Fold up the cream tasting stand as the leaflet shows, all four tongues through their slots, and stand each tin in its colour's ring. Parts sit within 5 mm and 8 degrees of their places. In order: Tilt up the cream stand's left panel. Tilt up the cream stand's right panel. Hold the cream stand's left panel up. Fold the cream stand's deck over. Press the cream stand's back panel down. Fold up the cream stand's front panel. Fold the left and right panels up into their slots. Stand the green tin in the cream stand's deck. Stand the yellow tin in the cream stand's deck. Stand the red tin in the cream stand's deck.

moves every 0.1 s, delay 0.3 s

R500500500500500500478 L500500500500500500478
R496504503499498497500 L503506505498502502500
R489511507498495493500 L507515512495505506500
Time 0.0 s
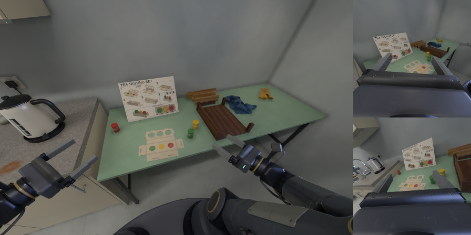C543 R545602321436507576574531560110e549537241 L421588304548507587587506451110e439538210

R484517512498493490500 L510524518493507509500
R481521515497491488500 L512529521491508511500
R480522515496490487500 L512530522491509512500
R480523515496490486500 L513531523491509512500
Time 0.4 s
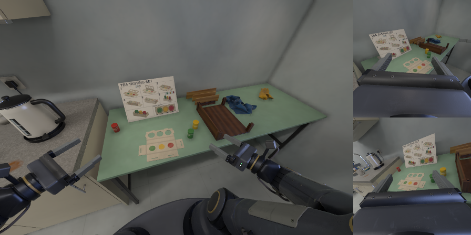C543 R542605324433513573573527563104e550537241 L423593308552514584584509446105e436538212

R481523514496491486500 L512531522490509511500
R481523514496491486500 L512532522490509512500
R481523515496490486500 L512531522490509512500
R481522514497490487500 L512530521491509512500
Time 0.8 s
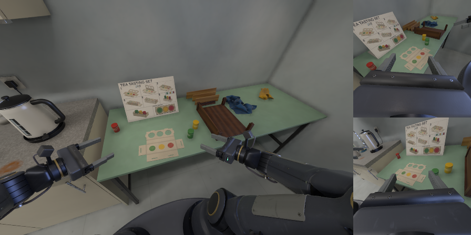C543 R533615330427531561567517572088e557537247 L429606317559535573574514434088e425538219

R481523514497490486500 L511531521491509512500
R482523514496491486500 L511531521490509512500
R482522514496491486500 L511530521490509512500
R482522514496490486500 L511530521491509512500
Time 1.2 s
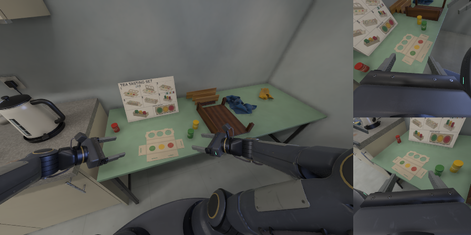C543 R524626337427549547558508581088e563537257 L434620327560555558560516422088e413540231

R483522514496490487500 L510530520491509512500
R483521514497490487500 L510530520491509512500
R482521514497490486500 L510529520490509512500
R483521514497491486500 L510529520490509512500
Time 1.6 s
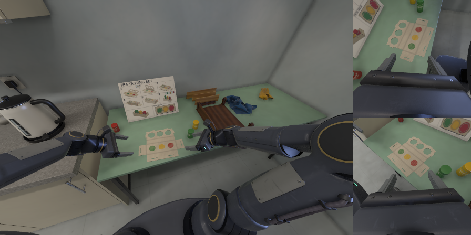C543 R516636344433567533546502589088e568539271 L439634337556573540546514412088e406544248

R484521514497491486500 L509529520491509512500
R483522513496490486500 L509528520492509512500
R484521513496490487500 L507523516493507510500
R485519513497491487500 L506518512494506508500
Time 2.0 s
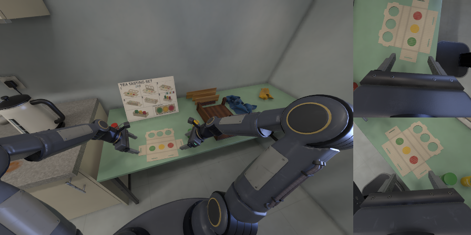C543 R508645350445581520533499595088e568542287 L444647346545587521531507405088e408549268

R487516511498492488500 L504511508496504505500
R490513509498494491500
R494508505499496495500 L500500499
hold
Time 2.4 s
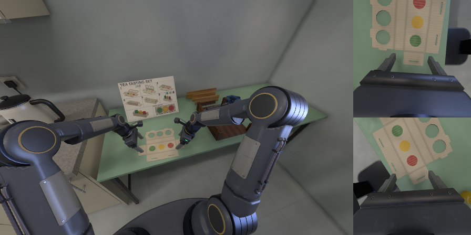C544 R501655356460591508518499598088e558546303 L447657353534594507520500402088e416556284

hold
R500499499500500500500
hold
hold
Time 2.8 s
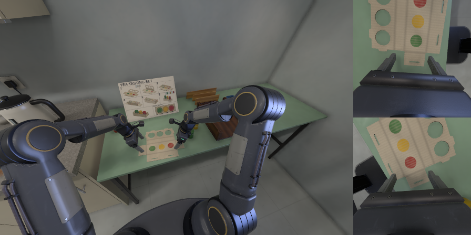C544 R499658359466594505513500599088e551548309 L447658353534594506519500402088e417557286

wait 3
L500498499
R500498498
hold
R500499499
hold
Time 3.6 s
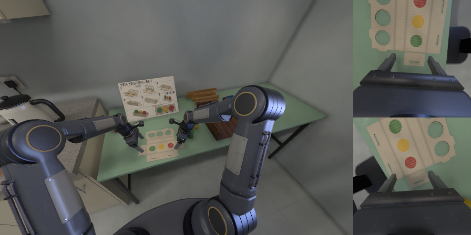C544 R499658359466594504513500599088e551548309 L447658353534594507520500402088e417557286

hold
L498506496
L496517492
L495521491
L496518493
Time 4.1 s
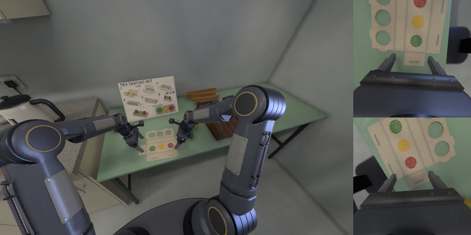C544 R499657358466594504513500599088e551548309 L447658353534594507519500402088e417557286

L497514496
L499511498
L500507499
hold
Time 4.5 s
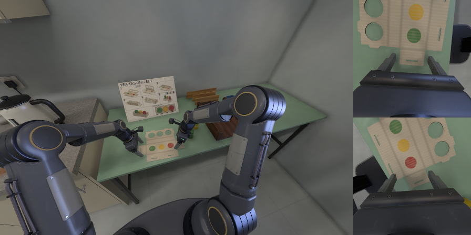C544 R499657358466594504513500599088e551548309 L445666350534594507520500402088e416559288

L500503499500500500474
hold
hold
hold
hold
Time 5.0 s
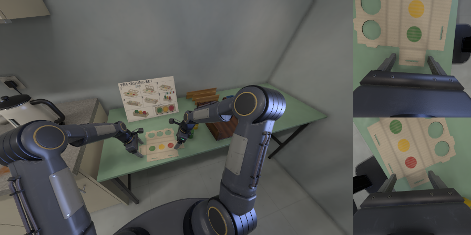C544 R499658358466594505513500599088e551548309 L445668350534594507519500402088e415560289

hold
hold
hold
L500500499499501504500
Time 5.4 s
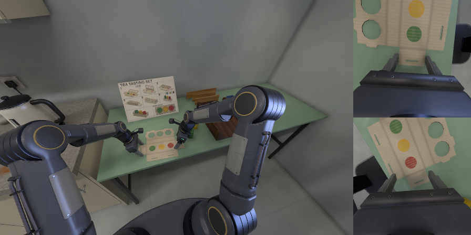C544 R499658359466594505513500599088e551548309 L445668350534594507519500402072e415560289

L499498501498501508500
L498496502498502511500
L498495503498503512500
L498496503498503514500
L498496504498503515500
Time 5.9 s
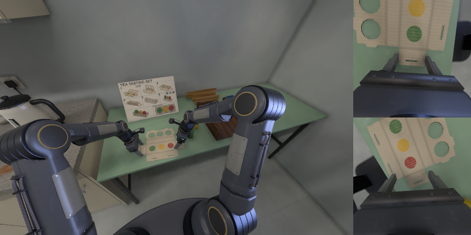C544 R499658358466594504513500599088e551548309 L445668350530595506519500402072e418559290

L498496504498503516500e528500507
L498496504498504517500e529502508
L498496504498504518500
L498496505498504518500
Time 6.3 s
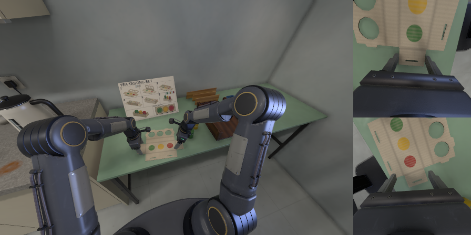C544 R499657358466594505513500599088e551548309 L443666352509600501514500401072e430558292

L498496505498504517500
L497497505499504516500
L498497505500504515500
L498497505500504513500
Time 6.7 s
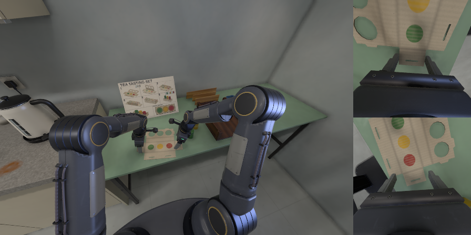C544 R499658358466594504513500599088e551548309 L443665355482598498508500400072e443559295

L498498505500504511500
L497499504500505508500
L496499504500505501500
L495500504500504494500
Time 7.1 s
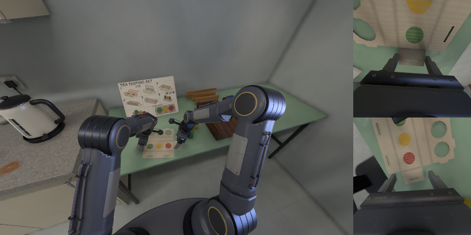C544 R499658358466594504513500599088e551548309 L442664357461592499503500400072e455562296

L494501504499503489500
L494502504499503486500
L494502504499503485500
L494502504499503484500
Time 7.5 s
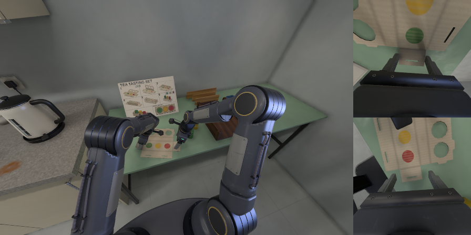C544 R499658358466594504513500599088e551548309 L440664359457590502496500400072e455562297

L495502503499503484500
L496502503499503485500
L497501502499502488500
L497501502499502490516
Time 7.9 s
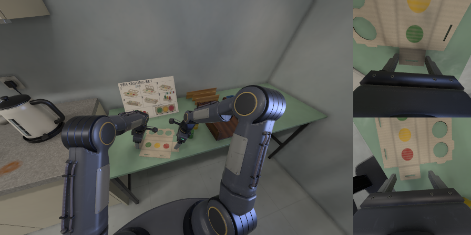C544 R499658358466594504513500599088e551548309 L438665362479598501491499400072e442562298

hold
hold
hold
hold
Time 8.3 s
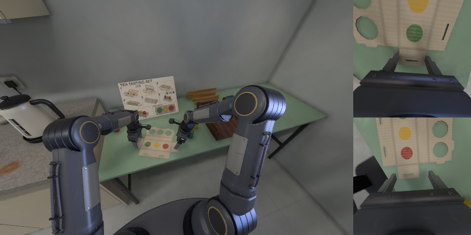C544 R499658358466594504513500599088e551548309 L436666363499600500487500401072e430564298

hold
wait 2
L500499499500500499500
L500500499500500495500
L499500499499500490500
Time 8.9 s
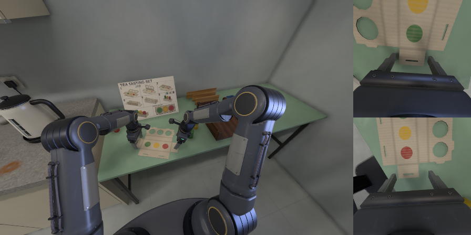C544 R499658358466594504513500599088e551548309 L436666363500600500487500401088e430564298

L499501499498500486500
L500501499498500484500
L500501499498500484500
L500501499498500484500
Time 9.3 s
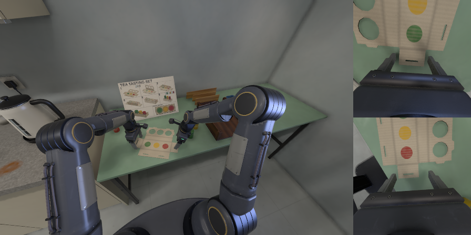C544 R499658358466594504513500599088e551548309 L436666363510599498487500401088e426565298

L500500499498500484500
L499500499499500485500
L499500499499499487500
L500500499499500490500
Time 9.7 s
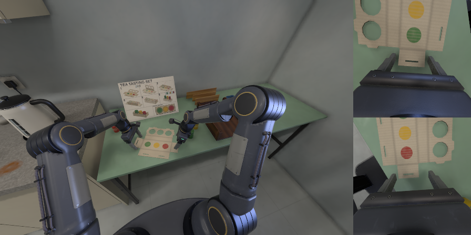C544 R499658358466594505513500599088e551548309 L436667363533594495487500401088e415571298

L501499499499500495500
hold
hold
hold
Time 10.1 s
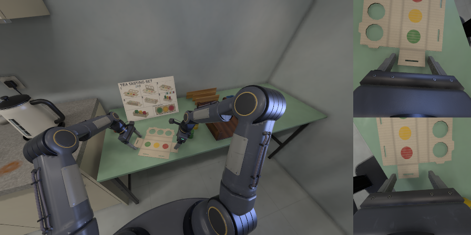C544 R499658358466594504513500599088e551548309 L436667363549587494487500401088e407577298

R497510495500501500500
R494520490
R494520490
R496515494
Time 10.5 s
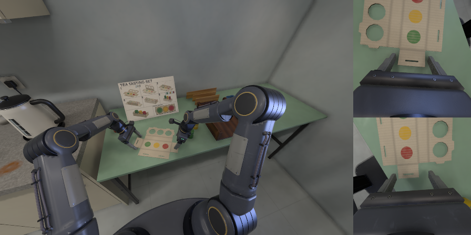C544 R499658358466594505513500599088e551548309 L436667363549587493487500401088e407577299

R498513496
R500510498
hold
hold
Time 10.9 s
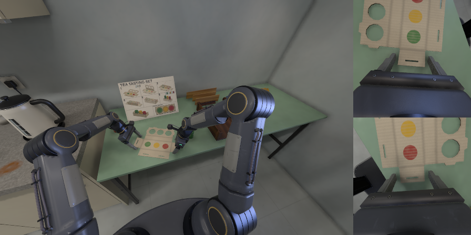C544 R497666355466594505514500599088e549550313 L436667363549587493487500401088e407577299

hold
R500501500500500500473
hold
hold
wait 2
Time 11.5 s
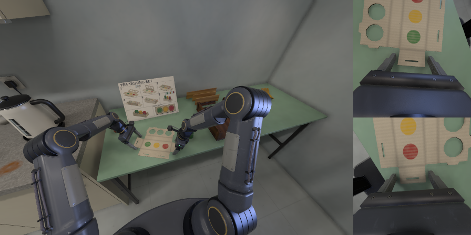C544 R497668355466594505514500599088e548552315 L436667363549587493487500401088e407577299

R500501498
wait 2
R500499498499500496500 L499499500500501500500
R500497498499500492500
R499496499499500489500
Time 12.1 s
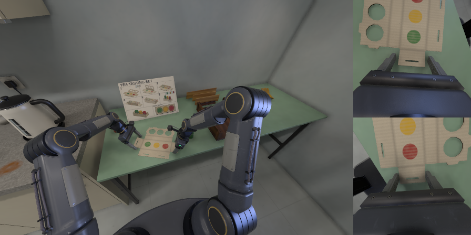C544 R497668355466594505514500599072e548552315 L436667363549587493487500401088e407577299

R499496499498500488500
R499496499498500486500
R499496500498500484500
R499496500498500483500
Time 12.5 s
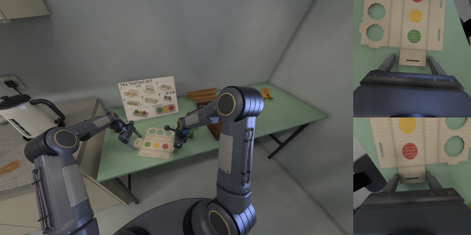C544 R496667355478597503514500599072e541550313 L436667363549587493486500401088e407578299

R499496499498500483500
R499496499498500483500
R498497500498500483500
R498497500498500484500
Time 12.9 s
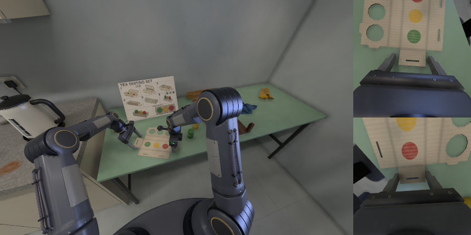C544 R496666355502600499514500599072e527550311 L436667363549587493486500401088e407578299

R498497499498500485500
R499497499498500485500
R498497499498500487500e478514503 L501500499500500500473
R499498500499500489500
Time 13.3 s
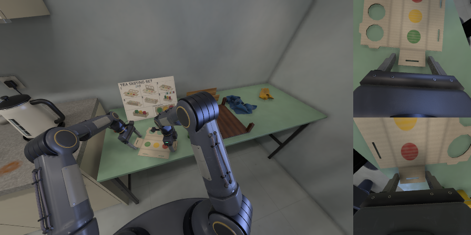C544 R495664355526596496514500599072e513553310 L436667363549587493486500401088e407578299

R499499500499500491510
R500499499 L500499499
hold
hold
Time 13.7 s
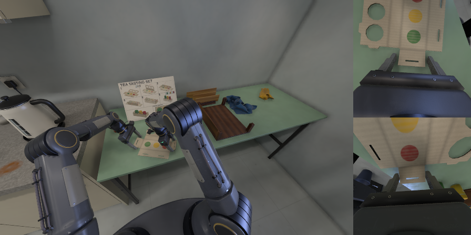C544 R494664355544590494514500599072e503559310 L436667363549587493486500401077e407578299

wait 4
R501500500
hold
hold
hold
R501484499
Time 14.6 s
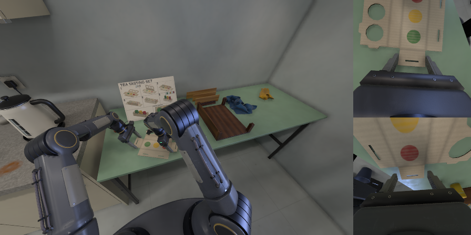C544 R494664355546588493514500599082e501560310 L436667363549587493486500401072e407578299

R501468499499500501460 L501499499501500500500
R499460499498501505460 L501497499504500499500
R497460500496503510460 L501496498507500499500
R496464500494505513500 L501495498510501499500
R496468500493505515500 L500495498512501499500
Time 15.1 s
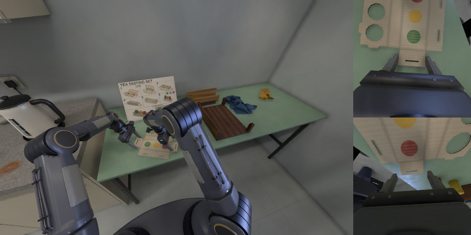C544 R494657355546589493514501599082e504557308 L436667363549587493486500401072e407578299

R496472500493505515468 L500494497514500498500
R495473501493505515500 L500494496515500498500
R494475502493505515500 L500494496516501498500e481495479
R493477504493505515500 L500494496517501498500
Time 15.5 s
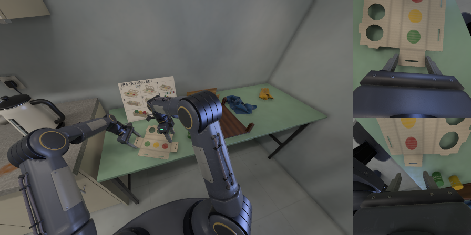C544 R492641356528595484519511598053e515551307 L436666363551586505485514402072e404573294

R491480506493505515500 L501494495517500497500
R490483508493505516500 L501495495517500497500
R490486511493505515500 L500496495517501497500
R489489515494505515500 L500496494517501498500
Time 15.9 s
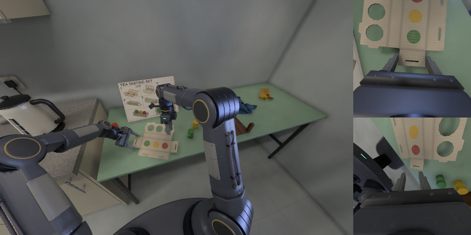C544 R489630357505596473522526594035e525549309 L436663362554581524486537408072e396570284

R487494518494505515500 L500496494517501498500
R485496521494505515500 L500496494516501498500
R484499524494505515500 L500497494514500498500
R485500524494505515500 L500497494513500498500
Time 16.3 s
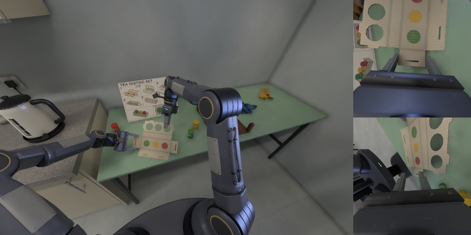C544 R485624362480591464521540589035e529552315 L436661360558570543488559420072e386572274

R486500524494505515500 L501498495511501498500
R487501519495504513500 L501498496509501498500
R491509505497502508500
R496518490 L500500499502500500500
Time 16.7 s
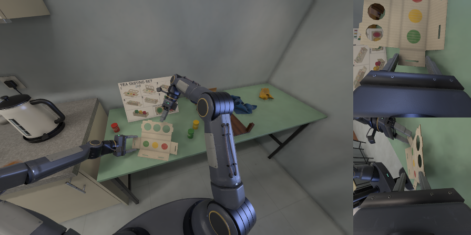C544 R478623371460582458518551584035e530562325 L436659358559558555489574434072e374581265

R498520483
R499520484
R499517487
R499514489
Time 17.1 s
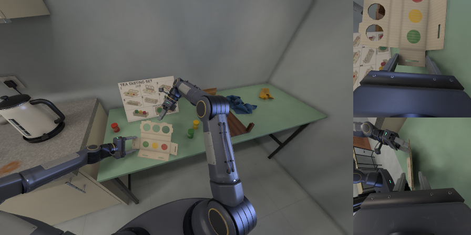C544 R474627376447572455513559580035e531567330 L436658356561551561490581442072e370587261

R500507494
hold
R501499499
R501499499500500500465
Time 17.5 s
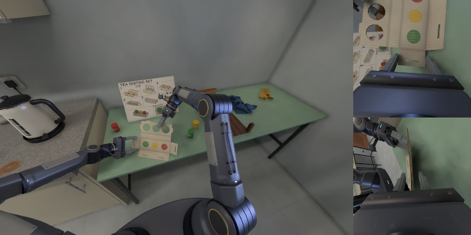C544 R473635370447572456513559580035e532565328 L435658356561551561491581442072e370587261

hold
hold
hold
hold
hold
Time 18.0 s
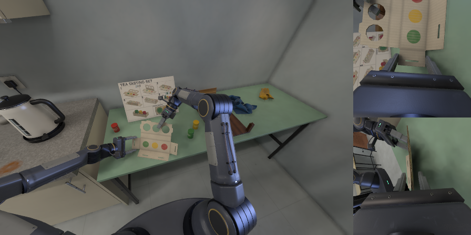C544 R473636370447572456513559580026e532565328 L435658356561551561491581442072e370587261

hold
hold
R501499500504500499500 L501500500498500501500
R501500500508500499500 L501501501495500501500
R500500500511500498500 L501501502493500501500
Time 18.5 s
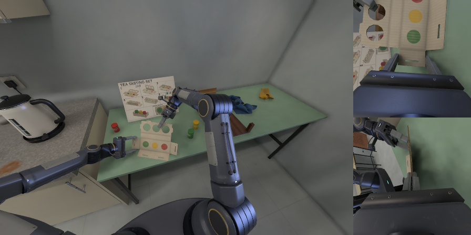C544 R473636370447572456513559580002e532565328 L435659356561551561491580441072e370587261

R500501500513500498500 L501502503491500502500
R500501500515500498500 L501502504490500502500
R500502500516500498500 L502502504489500502500
R500503499517499497500 L501502504488500502500
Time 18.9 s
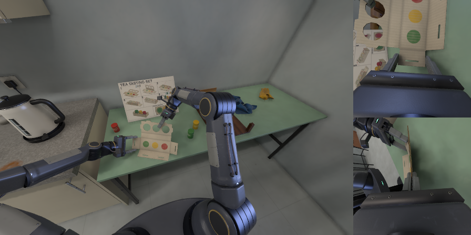C544 R472636370448578465514548586002e532561325 L436659357560557556490575435072e374583264

R500504499518499497500 L502502504487500503500
R500505498518499497500 L501503503487500503500
R499506497518499497500 L501503503487500502500
R499507497518499497500 L501503503488500502500
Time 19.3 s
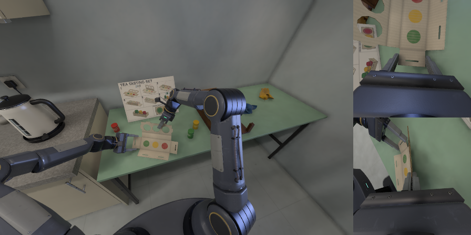C544 R472637370451586485515525596002e533553317 L436660359558568545488562422072e383574272

R499508497518499497500 L501504503487499502500
R499508496517499497500 L501504503488499502500
R499508497516499497500 L501503503489500501500
R500507497515499498500 L501502502490500501500
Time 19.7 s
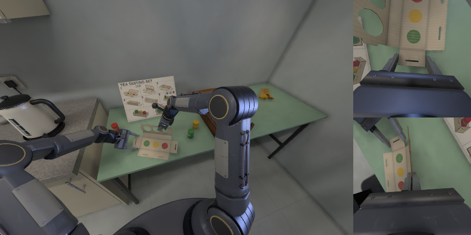C544 R472641369455589510516497599002e534547308 L436662361555578531486545412072e393569280

R500507496513499498500 L501503502490499501500
R499506497511499498500 L501502501492499501500
R499506497509499499500 L501502501493500501500
R499504495506500499500 L501502501493500501500
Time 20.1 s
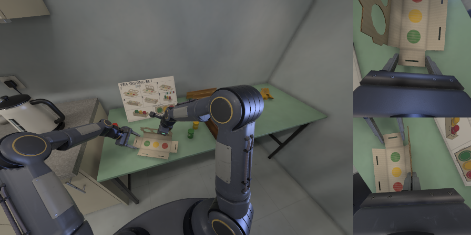C544 R472644368458586531514473595002e533544302 L436664362553583517486529405072e399570287

R499503493 L501502501492500501500
R499504490501499500500 L500503501491499501500
R499506488501499500500 L501503501490499501500
R499506488501499500500 L501503501490499501500
